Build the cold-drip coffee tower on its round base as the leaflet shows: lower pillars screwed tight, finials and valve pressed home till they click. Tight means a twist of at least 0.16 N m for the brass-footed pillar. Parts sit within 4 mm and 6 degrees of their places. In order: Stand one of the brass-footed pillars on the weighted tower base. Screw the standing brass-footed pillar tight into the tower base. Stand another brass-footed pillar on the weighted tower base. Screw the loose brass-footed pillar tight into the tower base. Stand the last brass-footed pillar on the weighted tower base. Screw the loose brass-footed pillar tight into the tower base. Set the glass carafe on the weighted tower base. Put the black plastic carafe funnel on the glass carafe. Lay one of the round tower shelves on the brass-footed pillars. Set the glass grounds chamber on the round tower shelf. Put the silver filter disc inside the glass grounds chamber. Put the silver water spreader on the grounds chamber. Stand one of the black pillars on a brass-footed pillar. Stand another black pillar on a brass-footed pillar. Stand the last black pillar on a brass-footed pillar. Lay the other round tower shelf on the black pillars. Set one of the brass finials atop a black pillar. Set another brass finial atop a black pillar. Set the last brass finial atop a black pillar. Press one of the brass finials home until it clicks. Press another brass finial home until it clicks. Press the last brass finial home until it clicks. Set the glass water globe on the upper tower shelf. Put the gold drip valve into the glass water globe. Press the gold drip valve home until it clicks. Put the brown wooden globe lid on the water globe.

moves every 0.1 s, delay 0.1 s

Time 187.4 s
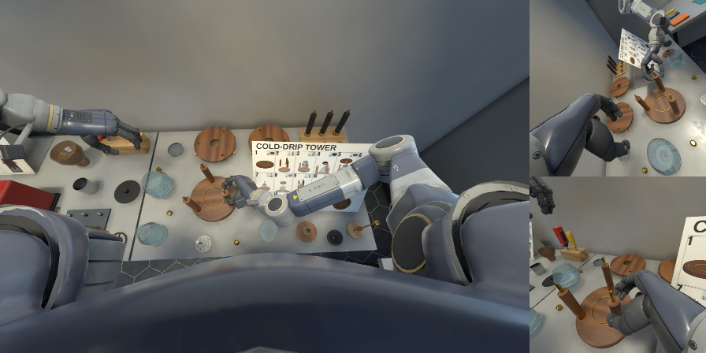C566 R469657303430571491483496599032t515523624i524570625m506570625r490540566l479539559e579599305 L404614322505600502408505462044t515483624i524424625m506424625r490459566l479461560e374555239 E497566

R501500500500500500500
hold
Rt500504500i500496500m500496500
Rt500511500i500489500m500489500
hold
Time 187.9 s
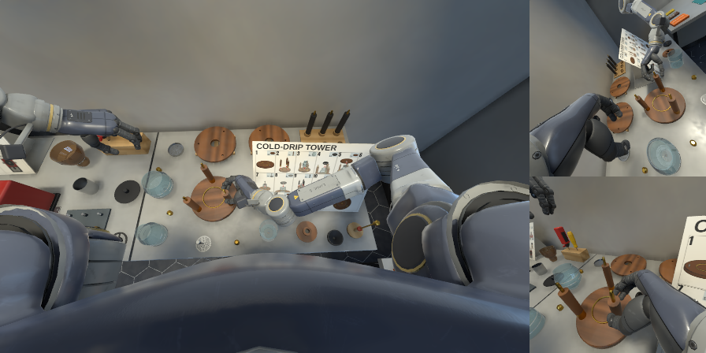C566 R469658303430571491483496599029t515525624i524568625m506569625r490540566l479539559e579599305 L404614322505600502408505462044t515483624i524424625m506424625r490459566l479461560e374555239 E497566

Rt501511497i499495498m500496498r500500499l500500499
Rt503526489i497489495m499491494r500500497l500500498
Rt506541478i496481491m499484490l501500497
Rt506541477i497478491m499481490r500500497
Rt507541477i497475490m500479490r500500497l501501497
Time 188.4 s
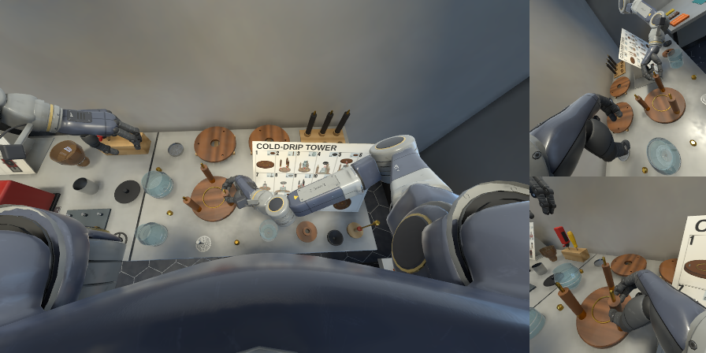C566 R469658303430571491483496599018t514532623i523565625m506564624r490540564l479539558e579599305 L404614322505600502408505462044t515483624i524424625m506424625r490459566l479461560e374555238 E497566

Rt507541477m500478490
Rr500500497l500500498
Rr500500497l500500498
hold
Rt505541478i496478491m494480490r500501497l500501498
